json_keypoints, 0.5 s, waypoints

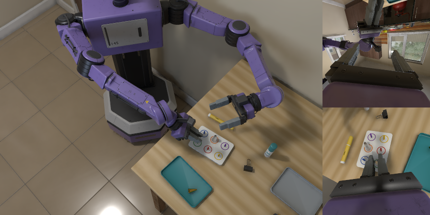R 638 216 867, 29 64 -71, 91 -40 1, 14. L 621 284 996, 11 -98 -17, 96 7 26, 94. Camera 1095 25 1963, -49 6 -87, 17 98 -3
{"right": {"points": [603.3, 139.0, 951.5, 622.4, 223.3, 866.5, 653.6, 209.5, 866.7]}, "left": {"points": [607.1, 401.9, 1015.6, 675.8, 288.3, 1010.6, 566.0, 280.4, 980.9]}}

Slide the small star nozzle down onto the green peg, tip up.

{"right": {"points": [603.7, 139.6, 927.2, 623.7, 223.7, 842.6, 652.0, 211.2, 842.6]}, "left": {"points": [607.5, 401.8, 1015.5, 675.9, 288.1, 1010.6, 566.2, 280.5, 980.7]}}
